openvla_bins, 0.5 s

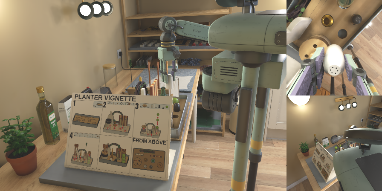R 123 -84 1146, 7 93 36, 91 -21 36, 34. Base. Camera 625, -7 -93 -37

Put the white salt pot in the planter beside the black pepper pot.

151 198 171 127 114 122 46 128 128 128
